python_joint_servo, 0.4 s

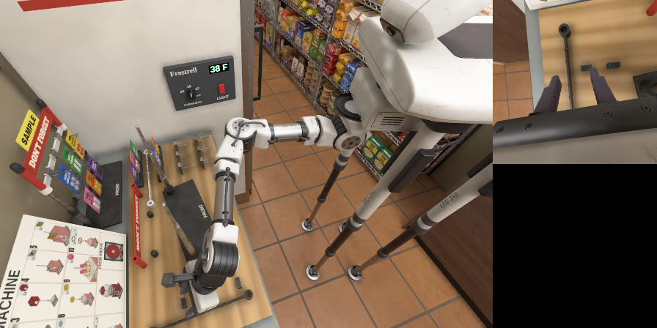R joints -8 97 -93 86 69 -75 70, 697 505 992, 45 26 -86, 48 -88 -2, 46. Torso joints 669. Base. Camera 528 587 1683, 5 -62 -78, -100 -7 -1
arm.servo_j([-0.141, 1.697, -1.619, 1.509, 1.197, -1.305, 1.224])
arm.gripper.move(0.046)
torso.move(0.669)
base.move(0.000, 0.000, 0.000)

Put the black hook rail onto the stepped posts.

arm.servo_j([-0.354, 1.649, -1.625, 1.087, 1.304, -1.358, 1.082])
